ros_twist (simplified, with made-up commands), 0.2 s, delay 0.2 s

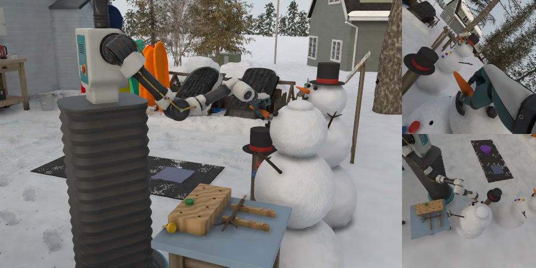R 701 -209 1032, 47 5 -88, 81 38 45, 15, tips 16 26 124, 15 66 125, 7 45 63, -10 43 57, -22 42 51. Base. Camera -453 -1617 1451, 48 83 -28, 87 -50 0

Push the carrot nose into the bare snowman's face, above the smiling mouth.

twist: {linear: {x: 0.013, y: -0.018, z: -0.009}, angular: {x: 0.00, y: 0.00, z: 0.00}}
gripper: {position: 0.000}
thumb: {thumb_x: 0.000, thumb_y: 0.000, thumb_z: 0.000}
index: {index_x: 0.000, index_y: 0.000, index_z: 0.000}
middle: {middle_x: 0.000, middle_y: 0.000, middle_z: 0.000}
ring: {ring_x: 0.000, ring_y: 0.000, ring_z: 0.000}
little: {little_x: 0.000, little_y: 0.000, little_z: 0.000}
cmd_vel: {linear: {x: 0.000, y: 0.000}, angular: {z: 0.00}}
